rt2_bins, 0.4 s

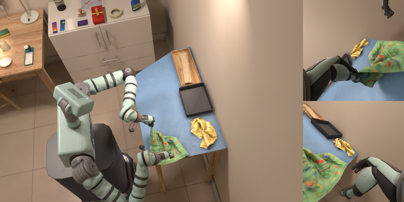R 473 -200 142, 2 15 -99, 100 9 3, 57, tips 13 5 104, 18 75 106, 3 74 105. L 441 24 123, 14 0 -99, -99 0 -14, 0, tips 14 -34 106, 19 -45 106, 3 -39 106. Base. Camera 431 -734 1616, 2 53 -85, 98 -19 -9

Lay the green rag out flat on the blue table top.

0 109 130 99 120 103 161 55 128 128 128 128 128 128 128 128 128 128 128 128 128 128 128 255 128 128 128 128 128 128 128 128 128 128 128 128
